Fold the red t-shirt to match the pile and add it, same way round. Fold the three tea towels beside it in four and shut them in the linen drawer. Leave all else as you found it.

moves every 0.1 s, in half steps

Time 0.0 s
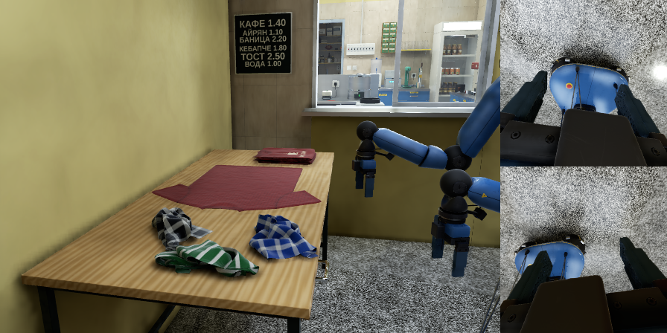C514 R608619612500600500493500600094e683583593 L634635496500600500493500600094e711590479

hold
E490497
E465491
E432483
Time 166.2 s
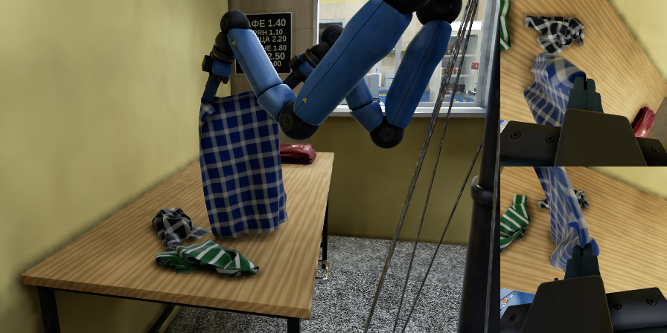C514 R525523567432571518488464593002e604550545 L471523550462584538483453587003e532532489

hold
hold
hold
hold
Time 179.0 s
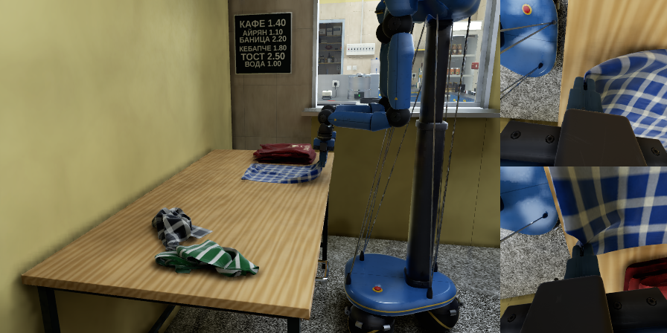C514 R600619769495600499403496524002e682554779 L587619714496600503403495524003e657554670

hold
hold
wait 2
R508504498 L507504496498500499500
R517510494500500498500 L515510492
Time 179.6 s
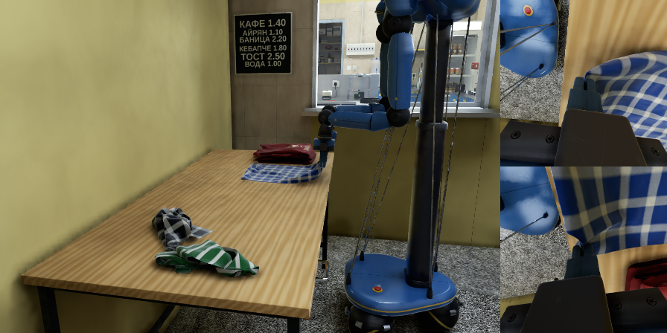C514 R601620769495600499403496524002e682554780 L588620714496600502403496524003e657554670

R528520487501500496500 L528520487497500497500
R539528483501500494500 L541528482497500495500
R546532479501500494500 L547532481497500495500
R548532478501500496500 L549532480
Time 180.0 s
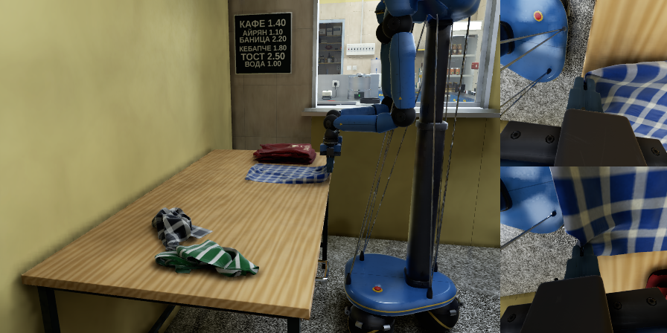C514 R610626765500600500403500524002e686554781 L596626710500600500403500524003e661554667

R546532479 L546532479500500498500
R543528482 L543530480
R532520486 L531522484
R521514491 L521512491
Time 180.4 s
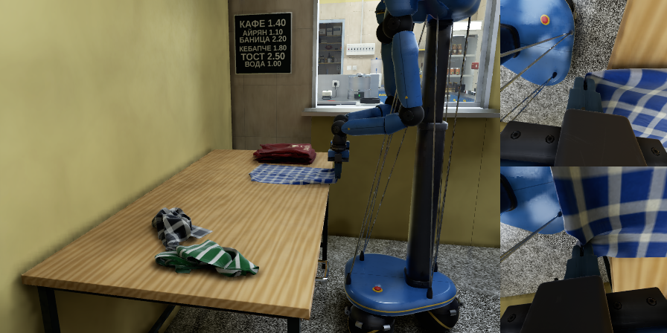C514 R618632762500600500403500524002e692553783 L604632706500600500403500524003e668552663

R509508496 L509506496
hold
L500500500
R500498500
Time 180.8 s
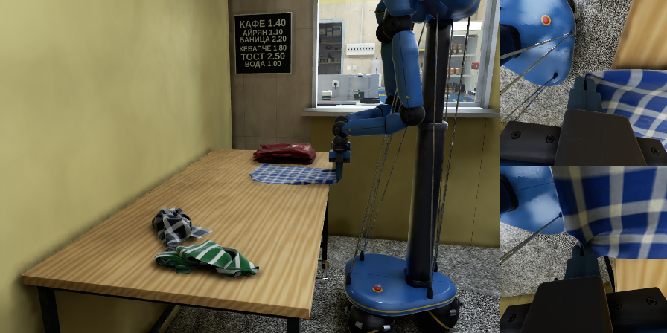C514 R618632761500600500403500524002e692553784 L605632706500600500403500524003e668552662

hold
R502500500500500500536 L500498500500500500535
hold
L500500500
hold
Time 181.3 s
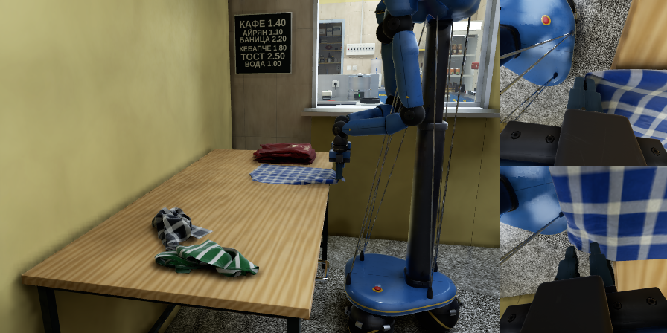C514 R619632761500600500403500524026e692553784 L605632706500600500403500524003e668552662

hold
hold
hold
hold
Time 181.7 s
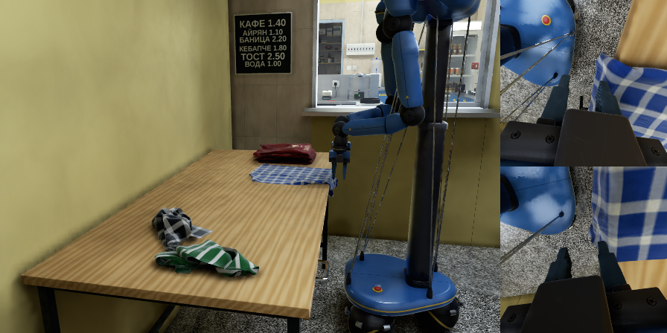C514 R619632761500600500403500524038e692553784 L605632706500600500403500524038e668552662

R500498500
L502498500
R502498500
R504496499 L502496500
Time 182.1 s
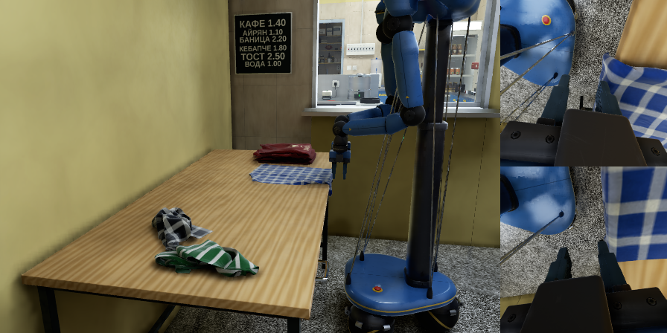C514 R619632761500600500403500524038e693553784 L605632706500600500403500524038e669552662

R502494500 L502494500
R500486502 L501486496
R501476504 L499476494
R500464508 L495464489
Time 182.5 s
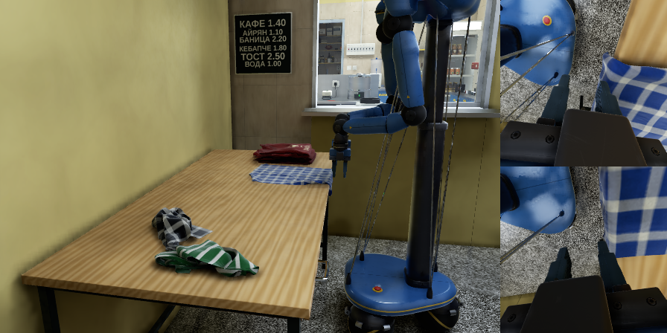C514 R619629762500600500403500524038e694553784 L605629705500600500403500524038e670552661

R500454510 L494454485
R500460510 L495460487
R502472508 L496472491
hold
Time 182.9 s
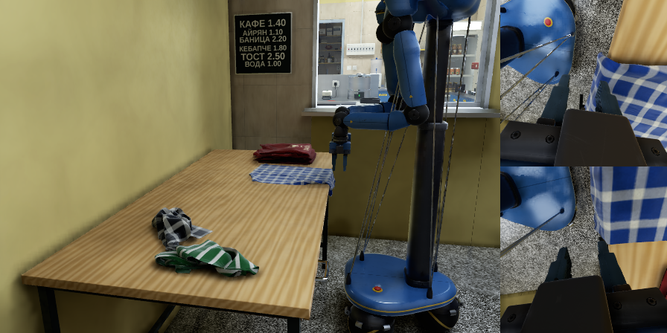C514 R619621764500600500403500524038e696552784 L604621702500600500403500524038e672551661

R498496500 L500496498
hold
hold
hold
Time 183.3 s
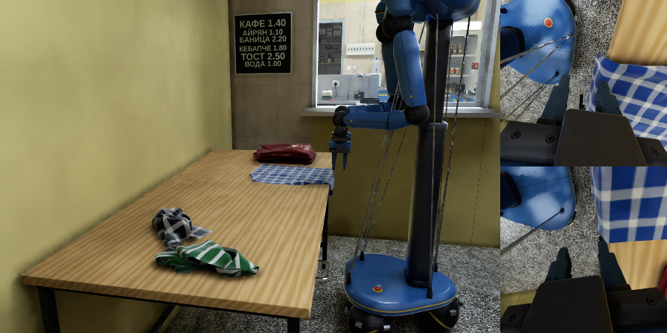C514 R619620764500600500403500524038e696552784 L604620702500600500403500524038e672551661

hold
hold
hold
hold
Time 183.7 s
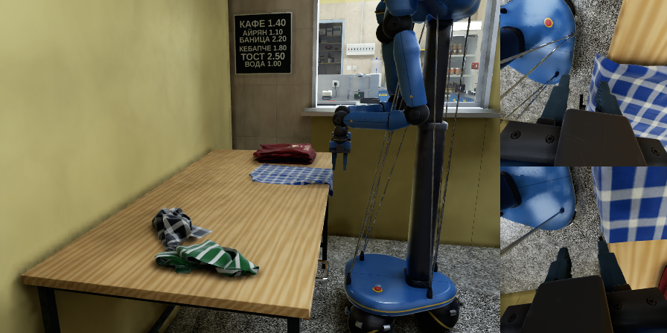C514 R619620764500600500403500524038e696552784 L604620702500600500403500524038e672551661

hold
hold
hold
B500502497
B501506489
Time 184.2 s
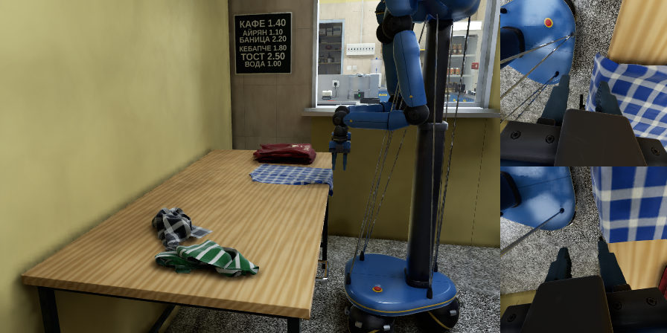C514 R619620764500600500403500524038e696552784 L604620702500600500403500525038e672551661

L500500500 B503511477
B504517464
B505522453
B507526445
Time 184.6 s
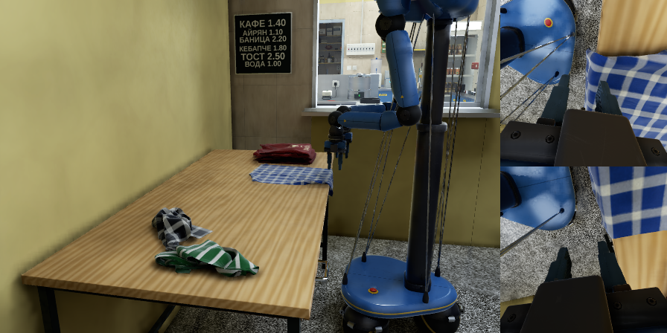C514 R621620764500600500407500536038e699552776 L598620705500600500407500536038e662551656

B508530437
B509532430
B509534426
B510535425
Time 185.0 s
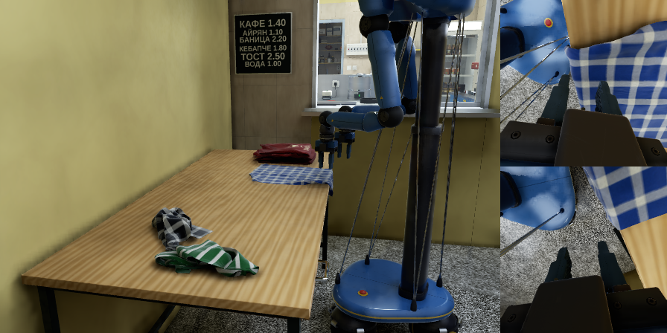C514 R624620763500600500417500555038e702552759 L589620710500600500417500555038e642551650

B510535425
B510533427
B509531431
B508528438
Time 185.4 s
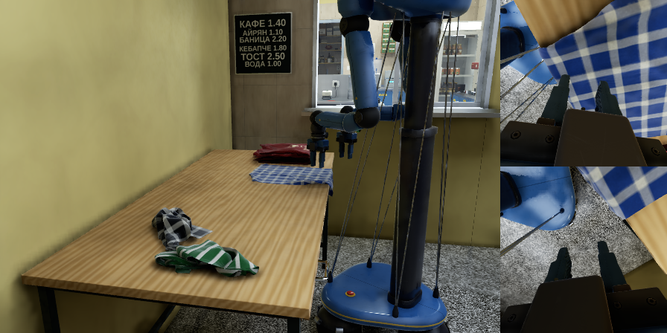C514 R626620762500600500431500572038e702552740 L580620718500600500431500572038e619551647

B506525446
B505521455
B503516466
B502510478
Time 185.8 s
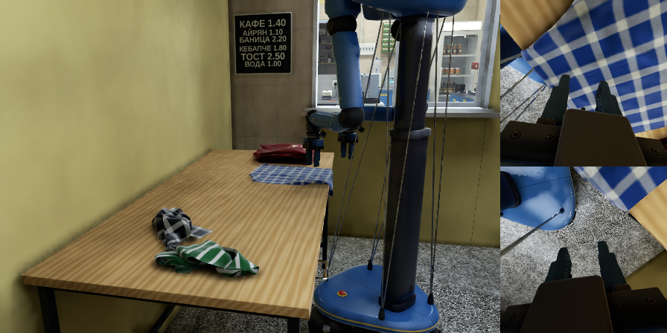C514 R627620761500600500440500580038e700552729 L577620723500600500441500580038e604551649

B501504490
hold
hold
hold
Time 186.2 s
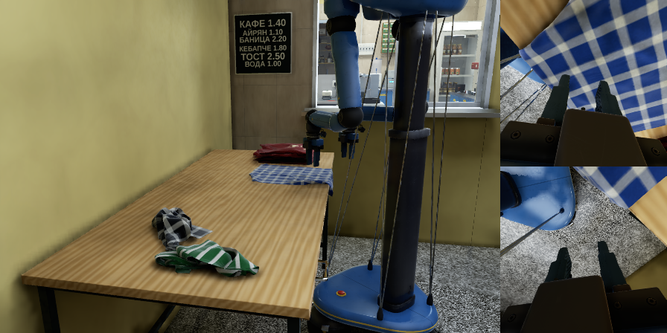C514 R628620762500600500441500581038e700552728 L577620724500600500441500581038e602551649

hold
hold
R496492499500504500497 L490492510500504500500
R494484501500510500500 L482480524500510500500
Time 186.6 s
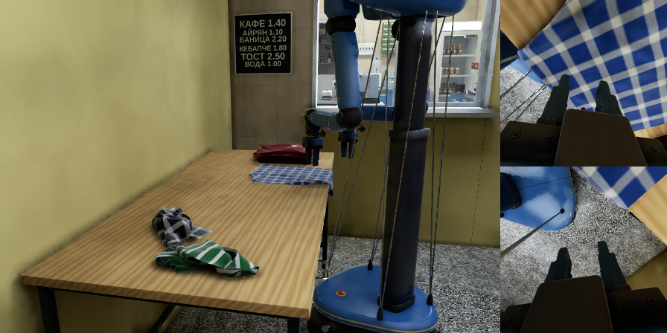C514 R627619762500600500443500582038e700552728 L575619726500600500443500582038e602551650

R489474502500516503500 L468466546500518500500
R486464502500524503500 L455454564500524500500
R484456501499528502500 L445450574500526500500
R482456501499528502500 L442452574500528500500
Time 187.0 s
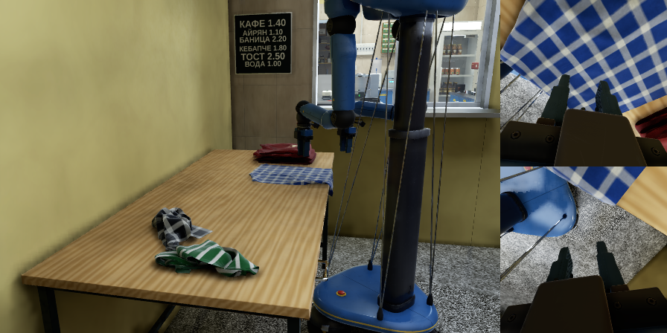C514 R624611762498600500459499591035e698552728 L565609740500600500459500591038e598554664

R480456500500528503500 L441454576500530500500
R480456500500530503500 L440458577500530500500
R480458500500530503500 L440462577500528500500
R481458498499528504500 L440466577500528500500
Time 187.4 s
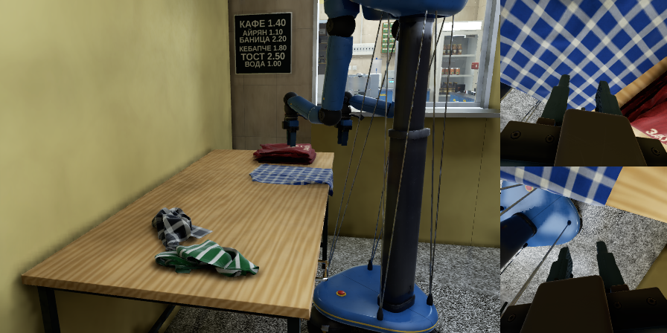C514 R620601762496600501481498598035e696553730 L552600757501600500481500598038e589554684

R481458498499528504500 L439472579500530500500
R480460500499530504500 L439476579500530500500
R480462500498530506500 L436478579502528501500
R480462500497530508500 L435480581502528501500
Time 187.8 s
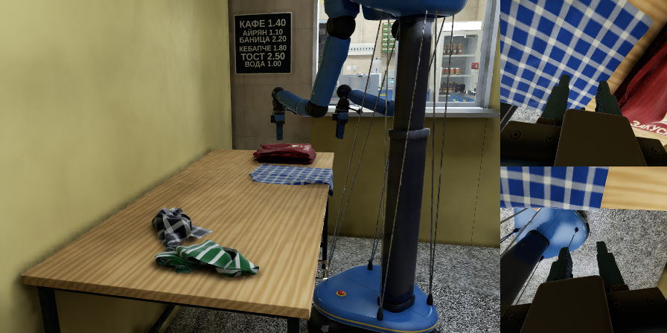C514 R615593762492600502503499600035e693554732 L538595775501600500503500600038e578547703

R478462499497530508500 L435482581502530501500
R478462499500530507500 L435482581502530501500
R481464498500528507500 L434486578500530500500
R481468498498526506500 L440490575500528500500
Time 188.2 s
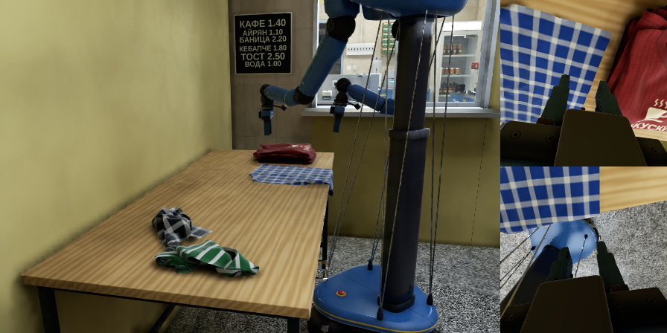C514 R611584762487599503526500597035e689554733 L524592792501600499526501597038e565534722

R486476499499520504500 L455494554502520501500
R490484500499512504500 L472498534502512501500
R496492499499506502500 L488500513
L498498503
